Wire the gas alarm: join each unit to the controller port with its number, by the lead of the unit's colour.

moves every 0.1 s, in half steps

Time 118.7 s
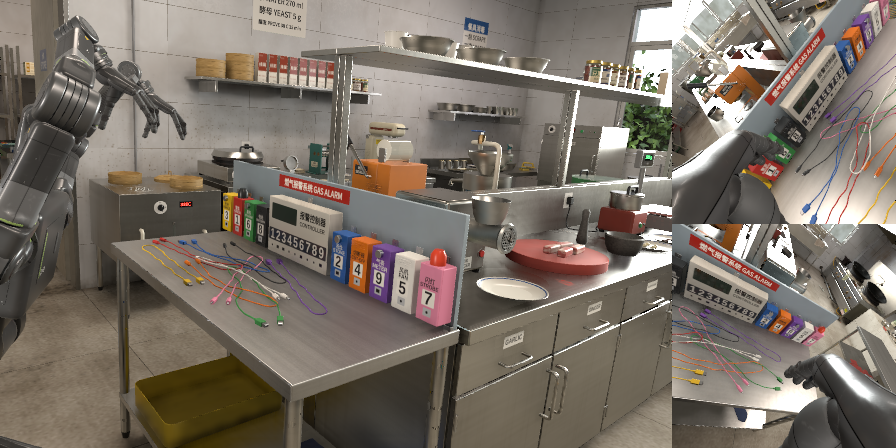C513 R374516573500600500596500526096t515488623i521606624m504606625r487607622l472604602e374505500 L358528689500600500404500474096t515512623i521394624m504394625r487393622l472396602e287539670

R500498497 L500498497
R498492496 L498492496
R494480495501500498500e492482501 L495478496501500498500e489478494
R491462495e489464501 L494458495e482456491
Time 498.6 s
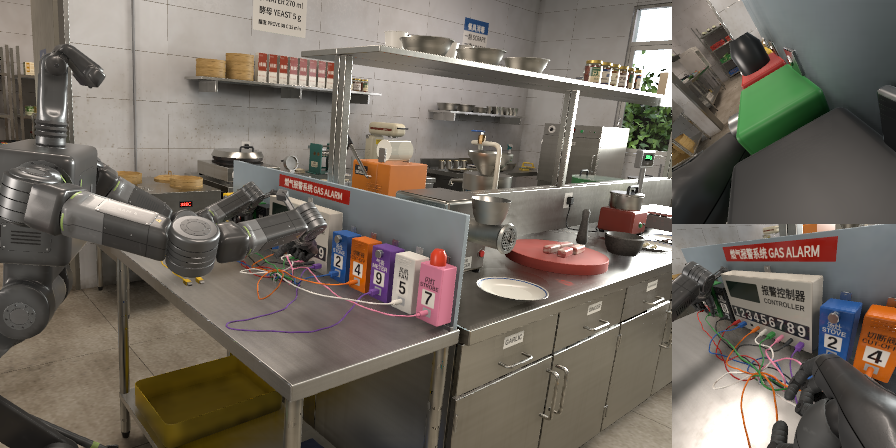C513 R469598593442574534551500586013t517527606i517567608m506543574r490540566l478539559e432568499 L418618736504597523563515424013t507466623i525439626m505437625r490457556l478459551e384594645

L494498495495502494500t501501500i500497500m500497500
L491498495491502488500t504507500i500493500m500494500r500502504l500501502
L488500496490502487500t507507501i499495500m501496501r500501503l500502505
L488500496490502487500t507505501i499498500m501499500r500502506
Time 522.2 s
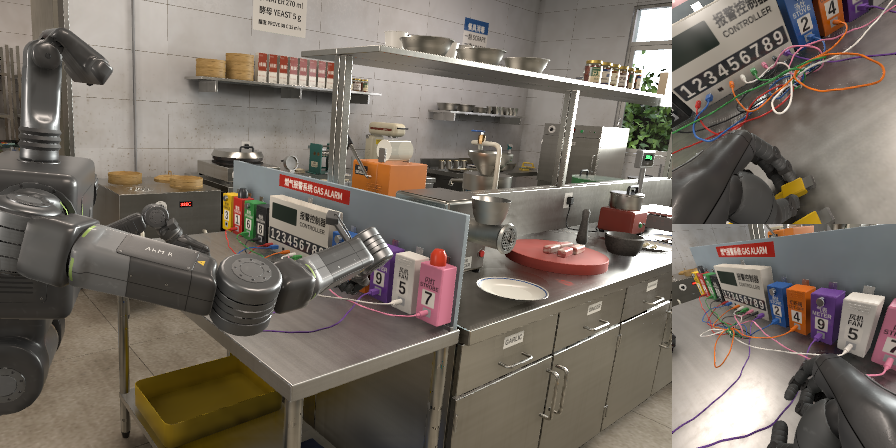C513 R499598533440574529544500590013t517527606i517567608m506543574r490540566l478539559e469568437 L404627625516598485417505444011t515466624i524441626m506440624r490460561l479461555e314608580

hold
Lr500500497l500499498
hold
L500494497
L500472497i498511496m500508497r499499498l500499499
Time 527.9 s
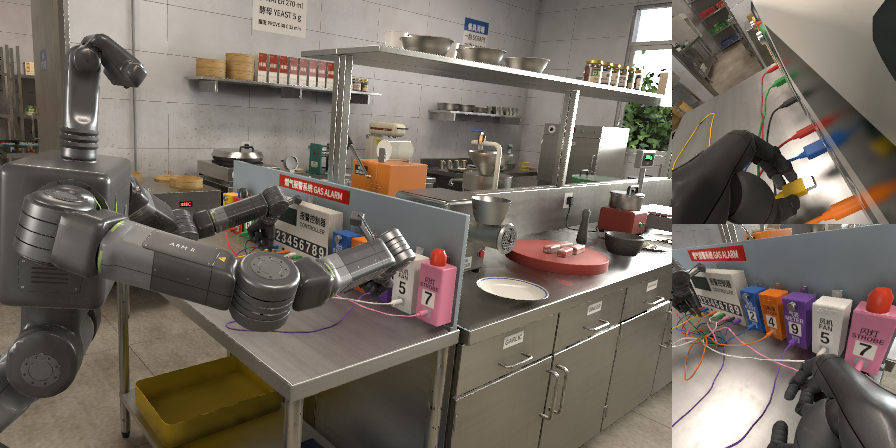C513 R513598535443574534552500586013t517527606i517567608m506543574r490540566l478539559e475568441 L448618681513598512567500426011t515466625i524441626m506440625r490457556l478458551e390590620

Lt502486495i498508497m499507497
hold
hold
L512498507503500500500m500506497
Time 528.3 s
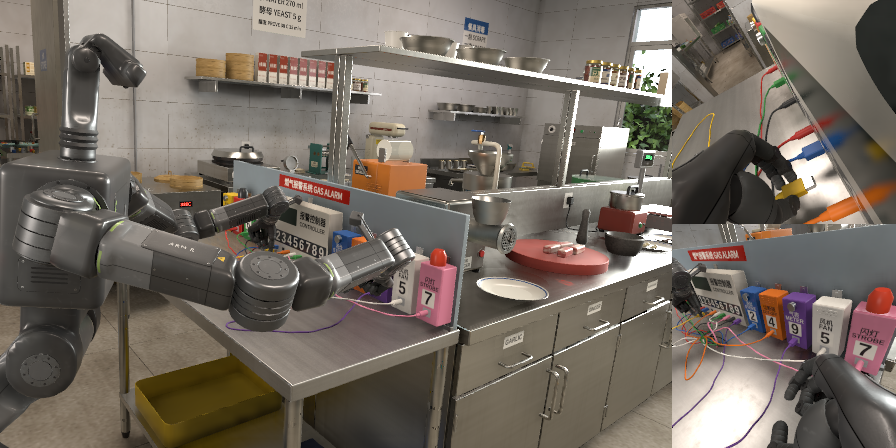C513 R513598535443574534552500586013t517527606i517567608m506543574r490540566l478539559e475568441 L448618681514598513567501426011t515467624i524441626m506440625r490457556l478458551e390591620

L523498515504498501500
L528496519504498501500
L522496517
L516496512
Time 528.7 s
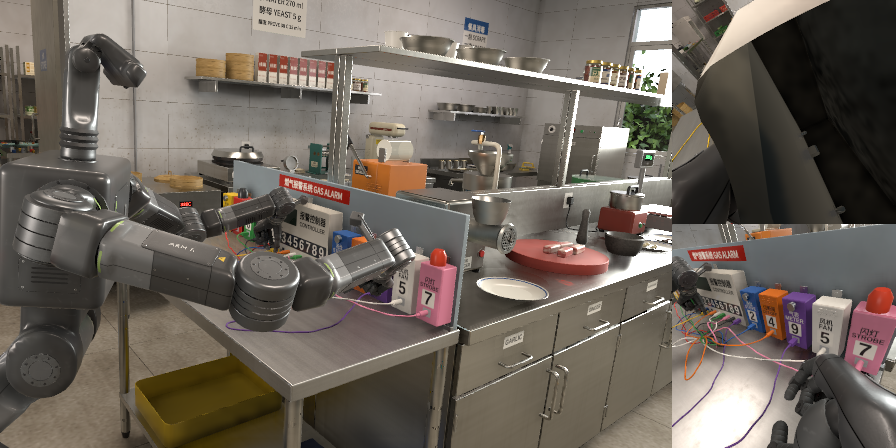C513 R513598535443574534552500586013t517527606i517567608m506543574r490540566l478539559e475568441 L452618684513598515568503426011t515467624i524441625m506440625r490457556l478458551e396588619

L510496507
L506496505
L506496502
hold
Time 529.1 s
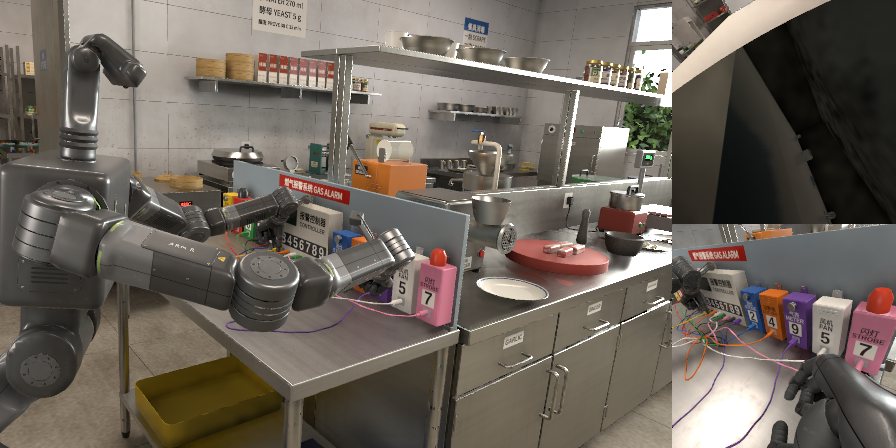C513 R513598535443574534552500586013t517527606i517567608m506543574r490540566l478539559e475568441 L454618686513598515568503426011t515467624i524442625m506440625r490457556l478458551e399587619

L503496500t503483494m500507497
Lt504481494i498509497m500508497
Lt504479493i498510496m499509496
L501498498
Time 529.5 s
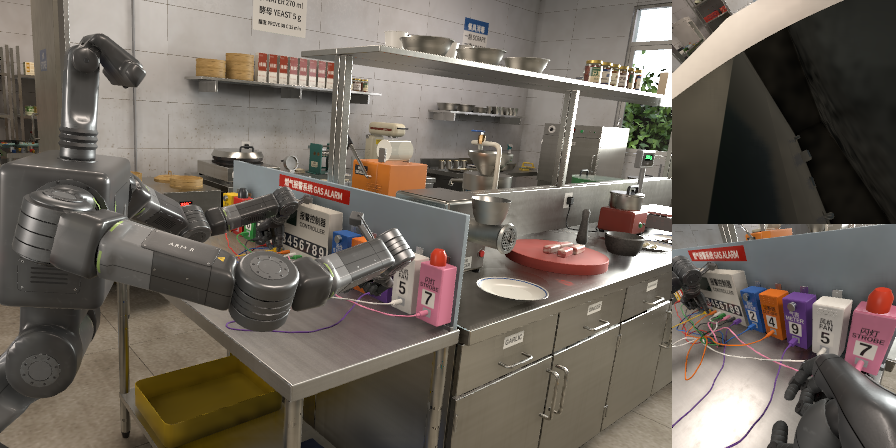C513 R513598535443574534552500586013t517527606i517567608m506543574r490540566l478539559e475568441 L454618686513598515568503426011t514467624i524442625m506440625r490457556l478458551e399587619

Lt506467485i497517493m499516493r500500501l500500501
L502498497501498498500t509452470i495525487m499523487
Lt510449466i495527486m499525485
L504498498501498498500i494527486r500499499l501500500
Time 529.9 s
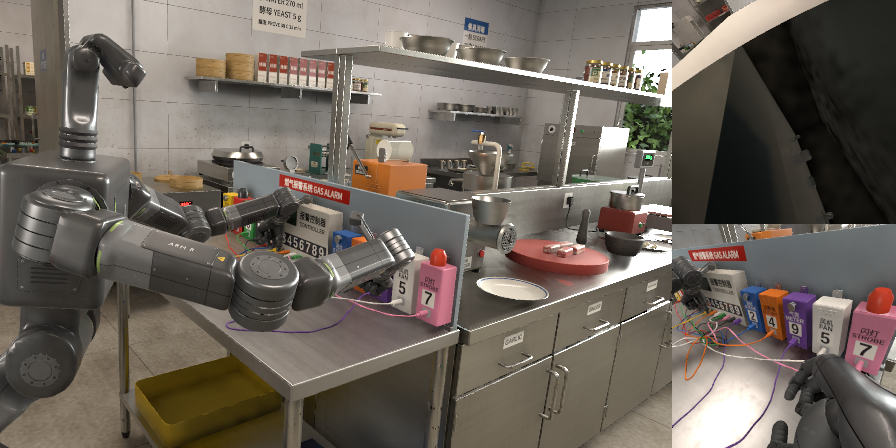C513 R513598535443574534552500586013t517527606i517567608m506543574r490540566l478539559e475568441 L454618686513598516568503427009t514465624i524442625m507440625r490457557l478458552e399587619

L507496500501498498500m498526484
L510496503501496498500l500500499
L515498504503494500500
L518498503501492498500
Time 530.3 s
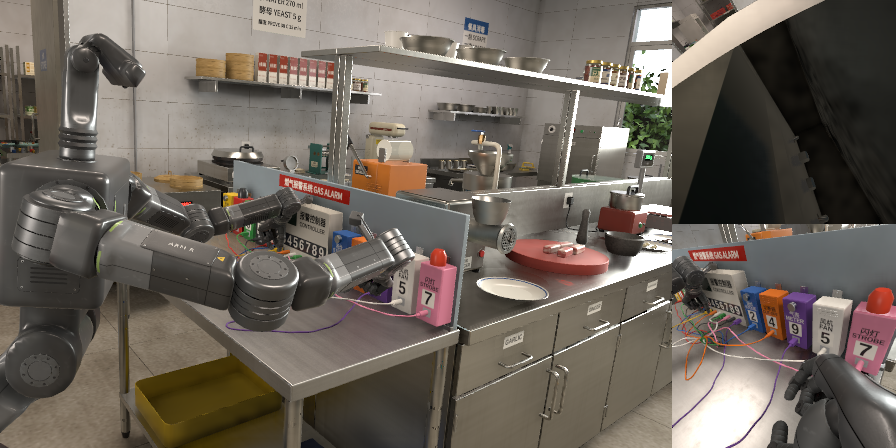C513 R513598535443574534552500586013t517527606i517567608m506543574r490540566l478539559e475568441 L455618687512598517570503429009t513465624i525442625m505440625r490457556l478458551e402586618

L520498503501494498500
L524498505501494498500
L525498507501494498500
L525498507501494498500
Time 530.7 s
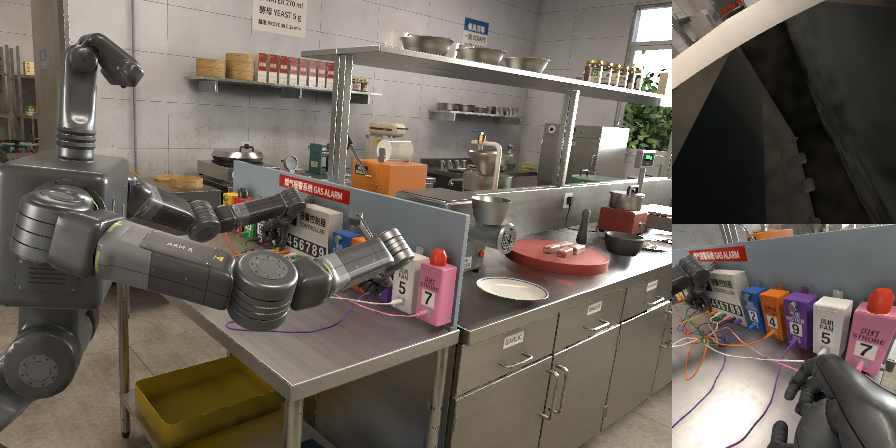C513 R513597535443574534552500586013t517527606i517567608m506543574r490540566l478539559e475568442 L457618688510598517575504434009t512465624i524442625m505439625r490457556l478458551e407583617

L525500507
L524500505501500496500
L515500504501506496500
L503500500501516496500
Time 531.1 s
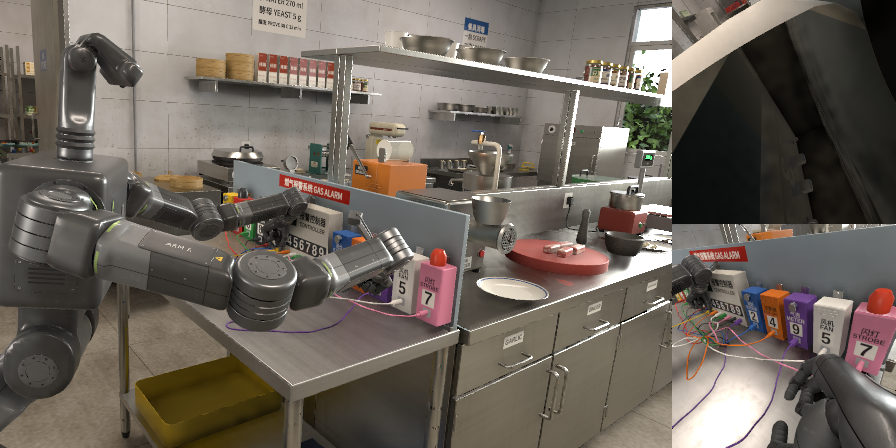C513 R512597535443574534552500586013t517527606i517567608m506543574r490540566l478539559e475568442 L457617688510598518576504435009t510464623i524442625m504439625r490457556l478458551e409581616

L497500498501520496500
L498500499500516497500
Lt511451466m500526485
hold
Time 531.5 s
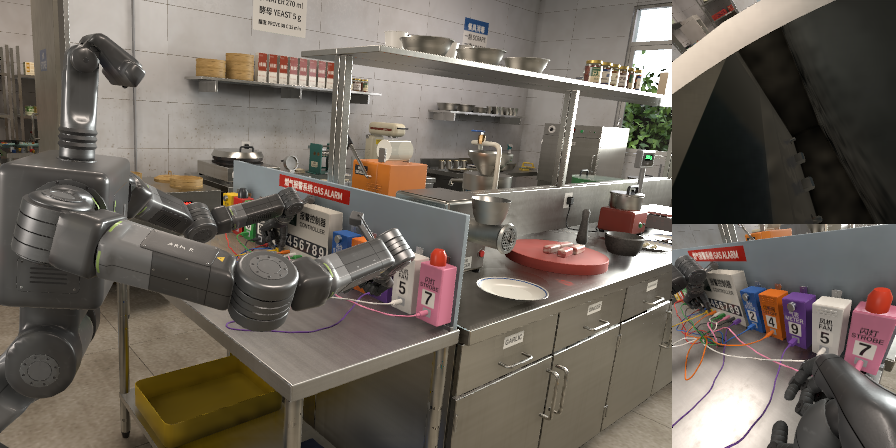C513 R513598535443574535552500585013t517527606i517567608m506543574r490540566l478539559e475568441 L457617687512598517571504429009t513465624i525442625m505440625r490457556l478458551e404585618

hold
L504498501t504471487i496515494m500513494
L503498500t500500501i500501500m499500500
L501498498t500501500i500499500m499499500
L500500497t501501500i500499500m500499500
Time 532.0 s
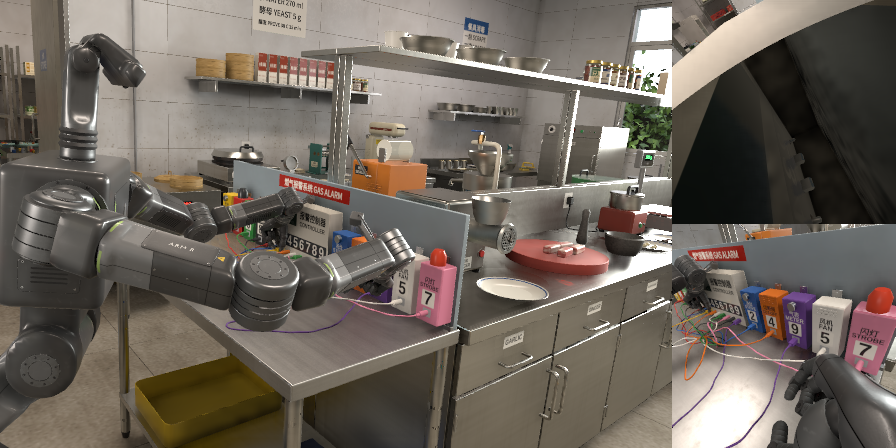C513 R513598535443574534552500586013t517527606i517567608m506543574r490540566l478539559e475568441 L457617688512598517570504429013t512467625i525440626m504439625r490457556l478458551e404585618

L498500496t501501499i500498499m500498499
L498496496t501502499i500498499m500497499
L495482496t501507499i500493499m501492500r500502503l501501503
L490464493t502505500i499495500m501491501r500501503l500501503
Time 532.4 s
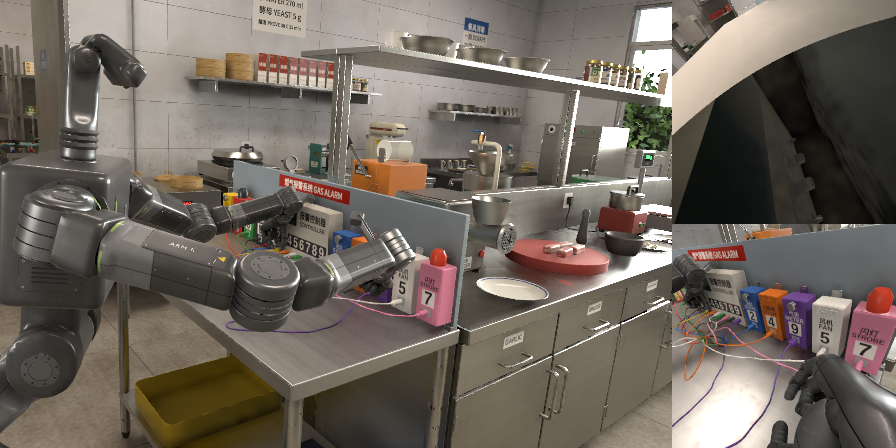C513 R513598535443574534552500586013t517527606i517567608m506543574r490540566l478539559e475568441 L457616687512598517570503428023t513472623i525435625m505432625r490458558l478459552e403585618

L473442479t502503501m502494501r500502506l501502506
L454434462500504500500m501501501r500501504l500501503e445506523
L440438444500518500500m501504500l500500503e409516526
L435452430500536500500m500504500r500500502l500500502
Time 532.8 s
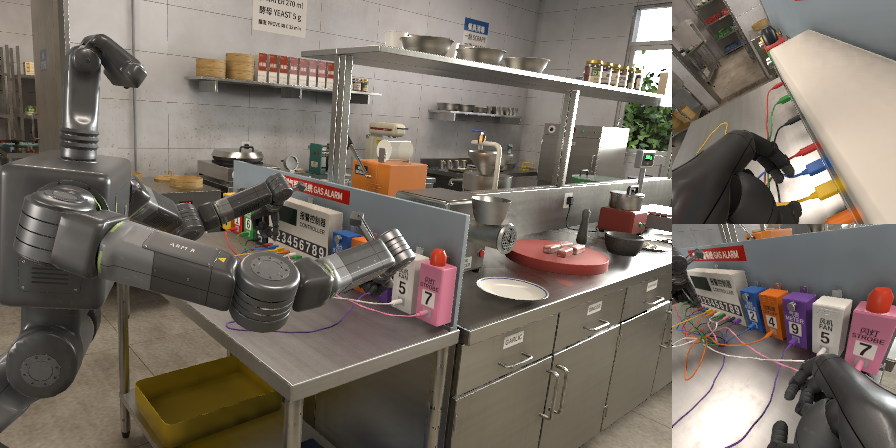C513 R513598535443574534552500586013t517527606i517567608m506543574r490540566l478539559e475568441 L449605680514598516565503424026t515473624i524433625m506432625r490459562l478460557e393586622

L442474428500552500500
L452490431500560500500m500501500r500500502
L458500433500566500500r500500502l501500501
L463502434500566500500
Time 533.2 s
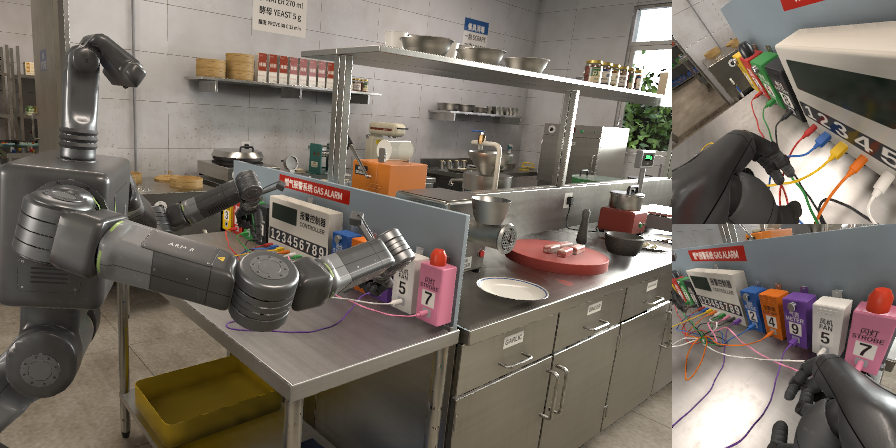C513 R513598535443574534552500586013t517527606i517567608m506543574r490540566l478539559e475568441 L440604667520598510531504405025t515473624i524433625m506433625r490459565l479460559e370590624

L462502435500566500500r500501501
L463502436499564502500l500501501
L462502438500564500500
L464504439500562500500
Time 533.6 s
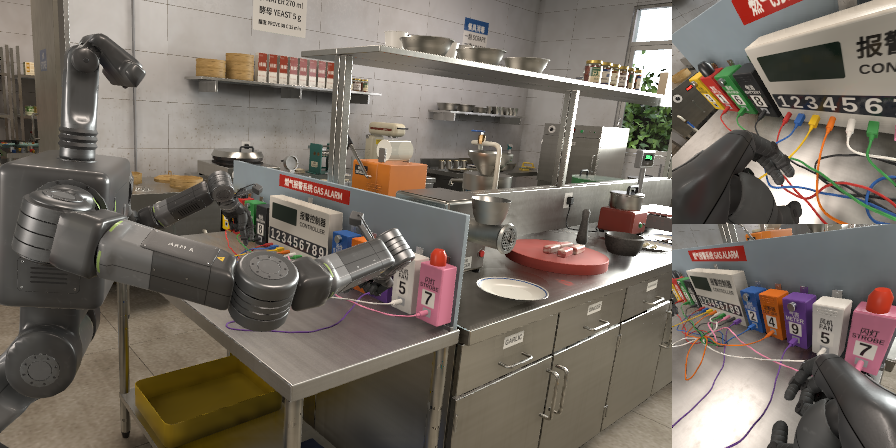C513 R513598535443574534552500586013t517527606i517567608m506543574r490540566l478539559e475568441 L434604657522598503494504400025t515473624i524433625m506433625r490460566l479461560e352593620

L463504436500564500500
L465502438500564500500
L463502436500564500500
L464502439500564500500
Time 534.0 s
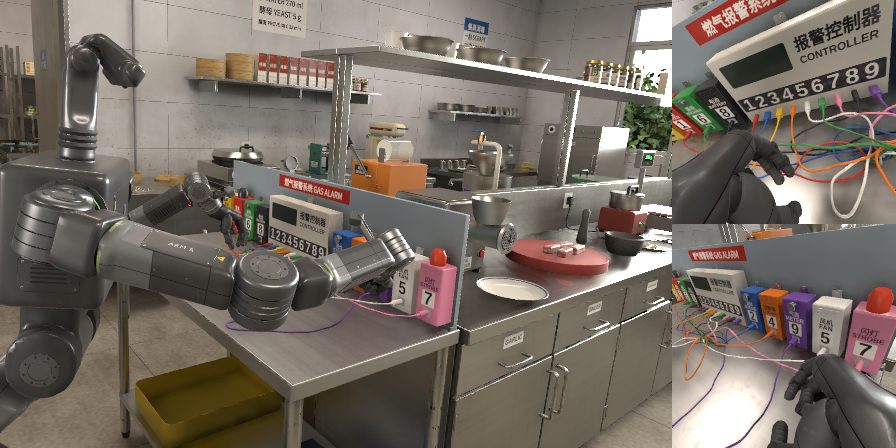C513 R513598535443574534552500586013t517527606i517567608m506543574r490540566l478539559e475568441 L426605643521598493449504414025t515473624i524433625m506433625r490460566l479461560e339599611

L464502439500562500500
L467502442500560500500
L472502451500550500500
L482502464501536498500
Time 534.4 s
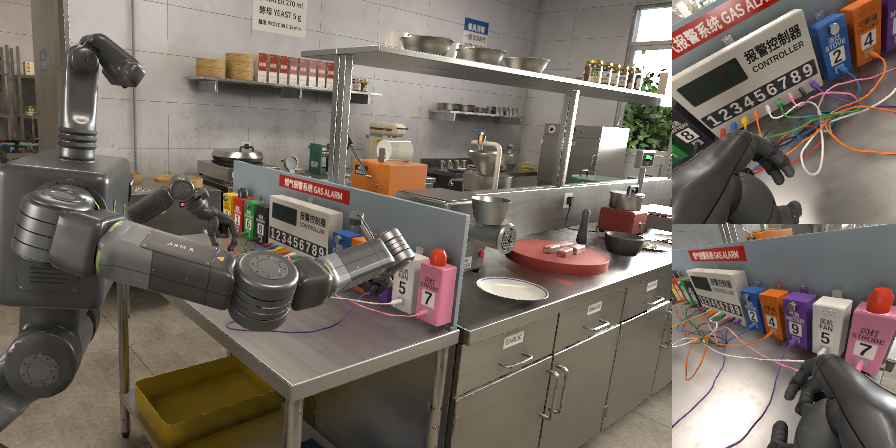C513 R513598535443574534552500586013t517527606i517567608m506543574r490540566l478539559e475568441 L421606633517598486422505437025t515473624i524433625m506433625r490460566l479461560e331601603

L490500480500520500500
hold
hold
hold
L500498497
